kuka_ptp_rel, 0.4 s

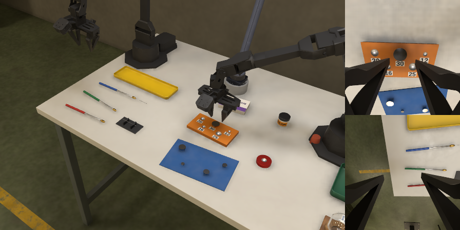R joints 2 -4 99 -5 85 -1, 397 -472 201, 0 -8 -100, -7 99 -8, 66. L joints 62 23 90 0 68 62, 270 79 58, -1 1 -100, -1 100 1, 45. Camera 1088 534 842, -59 -48 -64, -64 77 1

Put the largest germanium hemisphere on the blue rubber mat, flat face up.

L: PTP_REL {A1 0.71, A2 1.92, A3 1.53, A4 -0.76, A5 -4.34, A6 1.27}
